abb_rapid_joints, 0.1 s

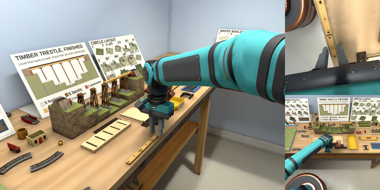R joints -17 -9 116 0 72 54, 534 145 25, 0 0 -100, 59 80 0, 23. Base. Camera -134 241 445, 92 -6 -38, -7 -100 -1
MoveAbsJ [-17.1,-8.6,116.4,-0.1,71.9,53.5], vmax, fine, tool0;
g_MoveTo 23.1;
Set_base [0.0,0.0,0.0];

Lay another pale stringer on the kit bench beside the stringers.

MoveAbsJ [-17.7,-7.3,112.6,-0.1,74.4,54.2], vmax, fine, tool0;
Set_base [0.1,-0.1,0.0];
